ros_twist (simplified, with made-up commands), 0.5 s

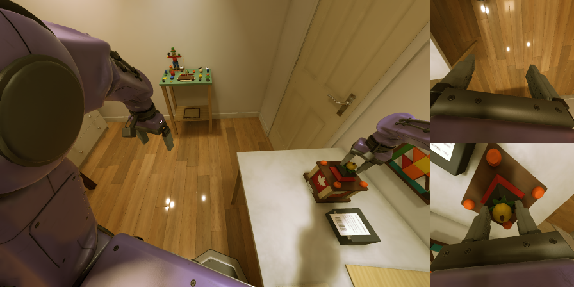R 617 -419 208, 1 0 -100, 45 89 0, 46. L 401 330 329, 0 0 -100, 0 100 0, 94. Base. Camera 126 24 712, 64 20 -74, 30 -95 0

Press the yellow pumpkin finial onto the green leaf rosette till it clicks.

right_twist: {linear: {x: -0.008, y: 0.003, z: 0.119}, angular: {x: 0.00, y: 0.00, z: 0.00}}
right_gripper: {position: 0.046}
left_twist: {linear: {x: 0.000, y: 0.000, z: 0.000}, angular: {x: 0.00, y: 0.00, z: 0.00}}
left_gripper: {position: 0.094}
cmd_vel: {linear: {x: 0.000, y: 0.000}, angular: {z: 0.000}}
